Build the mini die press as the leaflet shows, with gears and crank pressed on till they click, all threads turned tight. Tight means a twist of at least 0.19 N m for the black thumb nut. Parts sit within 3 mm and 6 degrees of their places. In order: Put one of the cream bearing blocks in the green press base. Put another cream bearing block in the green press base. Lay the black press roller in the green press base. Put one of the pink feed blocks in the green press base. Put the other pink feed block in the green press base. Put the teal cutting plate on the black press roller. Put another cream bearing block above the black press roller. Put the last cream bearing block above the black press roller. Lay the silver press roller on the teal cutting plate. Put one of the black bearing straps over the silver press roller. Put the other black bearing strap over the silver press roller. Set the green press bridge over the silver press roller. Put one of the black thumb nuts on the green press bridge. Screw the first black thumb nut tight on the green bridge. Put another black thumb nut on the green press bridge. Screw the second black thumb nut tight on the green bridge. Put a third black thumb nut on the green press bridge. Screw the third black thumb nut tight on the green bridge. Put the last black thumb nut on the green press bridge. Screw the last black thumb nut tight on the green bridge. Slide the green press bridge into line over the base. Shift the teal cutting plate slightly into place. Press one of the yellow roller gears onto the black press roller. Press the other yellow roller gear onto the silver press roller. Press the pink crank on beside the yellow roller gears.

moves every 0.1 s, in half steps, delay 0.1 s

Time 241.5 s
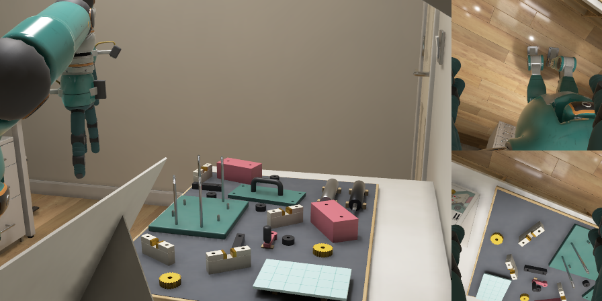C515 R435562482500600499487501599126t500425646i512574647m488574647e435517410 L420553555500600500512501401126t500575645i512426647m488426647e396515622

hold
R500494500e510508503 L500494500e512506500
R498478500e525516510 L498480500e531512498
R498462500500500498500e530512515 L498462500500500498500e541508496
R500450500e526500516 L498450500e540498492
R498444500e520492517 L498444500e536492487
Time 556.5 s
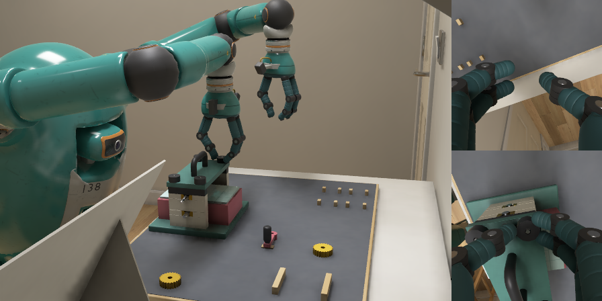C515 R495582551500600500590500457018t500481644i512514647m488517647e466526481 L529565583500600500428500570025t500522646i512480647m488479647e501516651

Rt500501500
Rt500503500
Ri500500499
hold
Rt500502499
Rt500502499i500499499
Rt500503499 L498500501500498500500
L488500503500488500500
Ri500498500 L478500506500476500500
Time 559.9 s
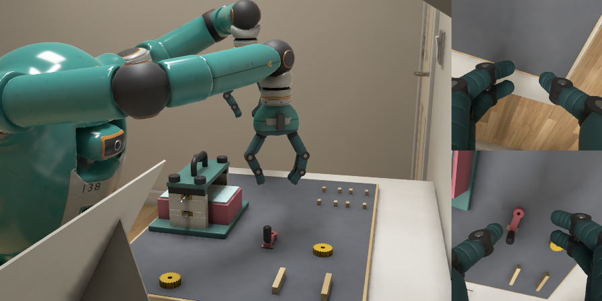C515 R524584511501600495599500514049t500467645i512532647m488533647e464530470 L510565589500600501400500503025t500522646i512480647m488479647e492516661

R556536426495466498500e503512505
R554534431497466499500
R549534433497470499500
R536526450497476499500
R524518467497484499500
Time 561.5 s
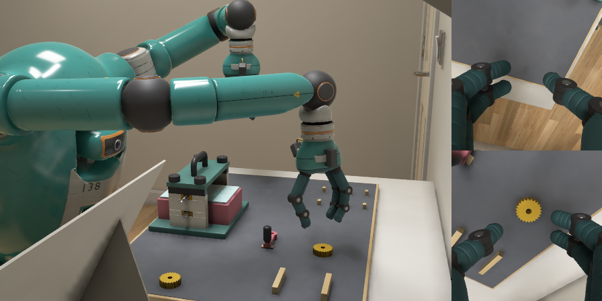C515 R540595490504600492588501547049t500467645i512532647m488533647e466537475 L506565581500600501400500507034t500526646i512475647m488476647e497514655

L453500412499514503500
L455498413500512500500e545482407
L454498411500512500500e537478404
L455498413498514501500
L453500414498514501500
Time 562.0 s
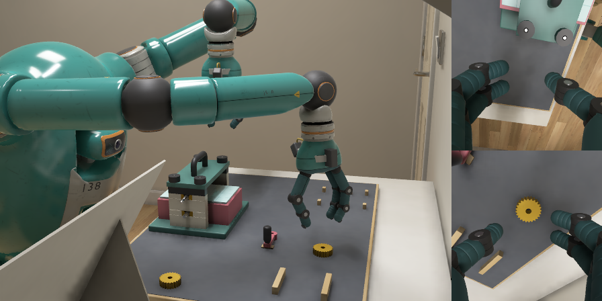C515 R540596490504600492588501547049t500467645i512532647m488533647e466537475 L492565556500600501402500521036t500527646i512474647m488474647e511509625

L458498418500512500500
L461498425500512500500
L470498444498510501500e500490434
L480500461498506501500e499492459
L491500480e499496478
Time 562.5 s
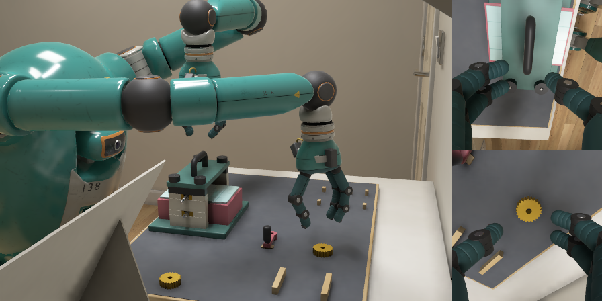C515 R540595489504600492588501547049t500467645i512532647m488533647e466537475 L483564538500600501405499530036t500527646i512474647m488474647e514507606

hold
hold
hold
L499518503
L498538501499502498500
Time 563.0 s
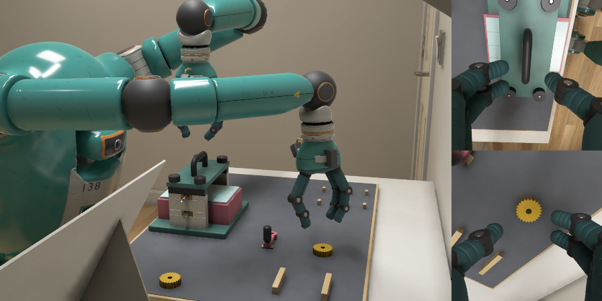C515 R540595490504600492588501547049t500467645i512532647m488533647e466537475 L482564535499600500405499531036t500527646i512474647m488474647e514507603

L498546501
L500542500
L501536502
L500530500
L500518500
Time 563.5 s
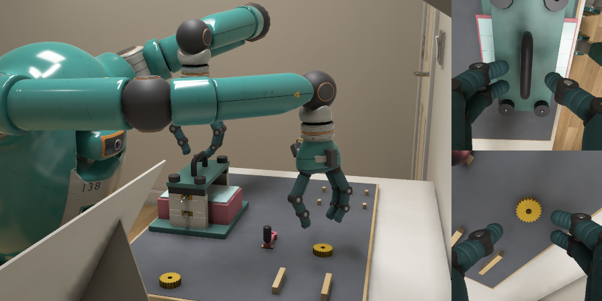C515 R540595490504600492588501547049t500467645i512532647m488533647e466537475 L482575536500600500405500532036t500527646i512474647m488474647e516513602

hold
hold
L500500500t500495500i500504500m500505500
Lt500494500i500505500
Lt500494500i500505500m500505500
Lt500494500i500505500m500505500
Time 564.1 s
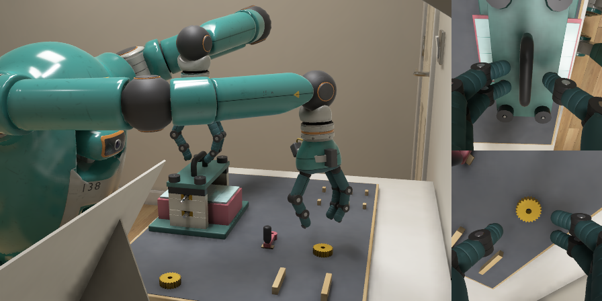C515 R540595490504600492588500547049t500467645i512532647m488533647e466537475 L482577536500600500405500532030t500524646i512477647m488477647e516513602

Lt500494500i500505500m500505500
Lt500494500i500505500m500505500
Lt500494500i500505500m500505500
Lt500494500i500505500m500505500
Lt500494500i500505500m500506500
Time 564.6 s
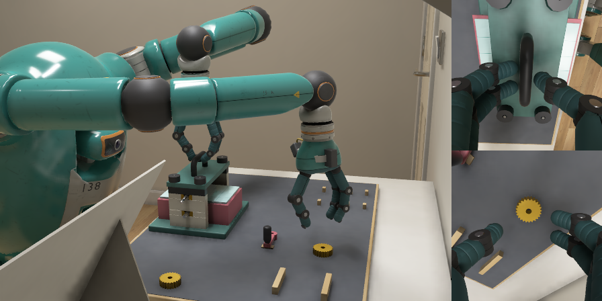C515 R540595490504600492588501547049t500467645i512532647m488533647e466537475 L482577536500600500405500532012t500514646i512484647m488485647e516513602

Lt500499500i500502500m500501500
Lt500483491i500513494m500513494
Lt500468479i500525487m500526486
Lt500459467i500534480m500534479
Lt500460469i500533481
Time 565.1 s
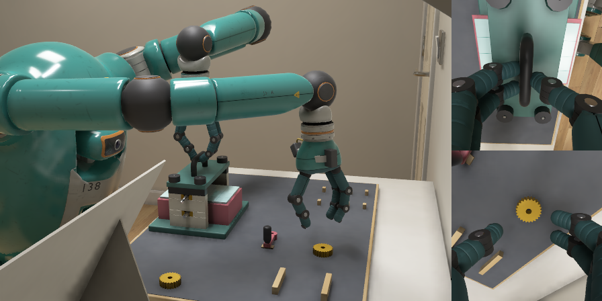C515 R540595490504600492588500547049t500467645i512532647m488533647e466537475 L481577536500600500405500532006t500510645i512487646m488487646e516513602

Lm500534480
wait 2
L502492499
L502486499
L502482499
L500478500
L501488502t500467474m500531481
Lt500483487i500519489m500520488
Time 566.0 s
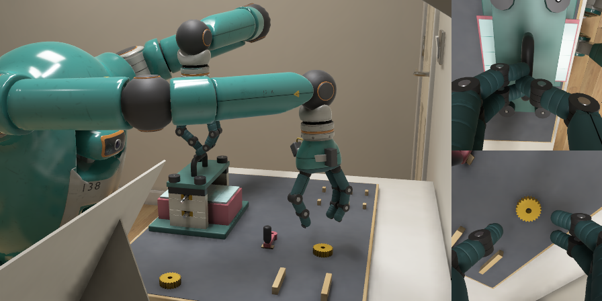C515 R540595490504600492588500547049t500467645i512532647m488533647e466537475 L481574536500600500405500532000t500490633i512503639m488504639e516512602

Lt500485489i500515492m500515492
Lt500516512i500491509m500490509
Lm500492508
Lt500512509i500492505m500492505
Lt500513508i500492503m500492503
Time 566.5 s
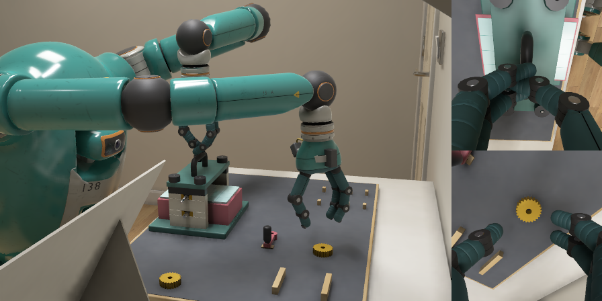C515 R540595490504600492588501547049t500467645i512532647m488533647e466537475 L482574536500600500405500532000t500492638i512501644m488501644e516512602

Lm500493503
Lt500514507m500492503
Li500492503
Lt500515507
Li500491504m500491504
Li500490504
Lt500515507
Li500489505m500490505
Lm500489505
Lt500515506
Lm500488505
Lt500515506i500487505
Lt500514506i500487506
Lm500487506
hold
Lt500513505
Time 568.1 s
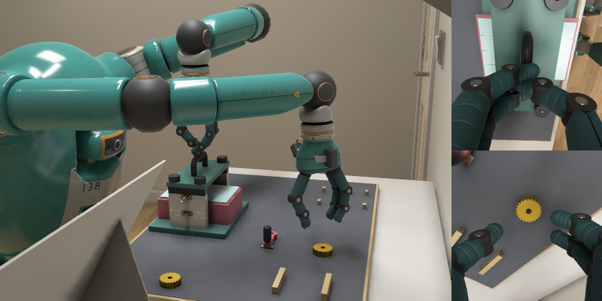C515 R540595490504600492588501547049t500467645i512532647m488533647e466537475 L482574536500600500405500532000t500496636i512505642m488505642e516512602

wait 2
Lt500512505i500486506m500486506
Lm500486506
hold
L500498500t500515505i500483507m500483507
L500494500t500525506i500475508m500475508
L500492500t500533506i500468508m500468508
L500496500t500534506m500468508
L500510500i500474505m500470506
